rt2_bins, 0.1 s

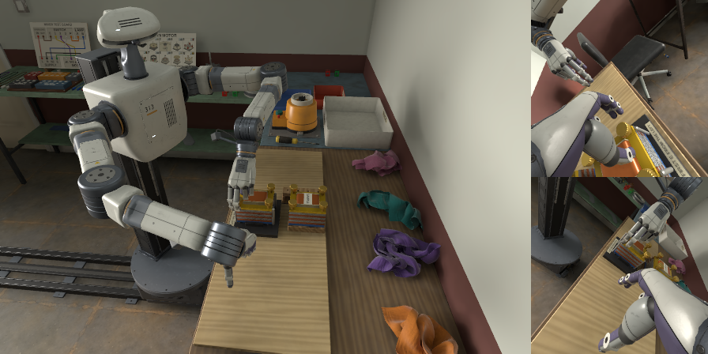R 628 -298 143, 0 1 -100, -41 91 1, 96, tips 15 -10 123, 24 103 125, 6 105 125, -10 40 66, -21 39 60. L 496 -82 132, 0 1 -100, -31 95 1, 60, tips 15 -9 124, 24 -84 125, 6 -85 125, -10 -41 64, -22 -40 57. Base. Camera 963 -698 807, -41 68 -61, 86 50 -2

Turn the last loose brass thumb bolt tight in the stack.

0 128 128 128 128 128 128 0 128 128 128 128 128 128 128 128 128 128 128 128 128 128 128 128 129 132 128 128 128 95 128 128 128 128 128 128 128 128 128 128 128 129 128 128 129 128 128 128
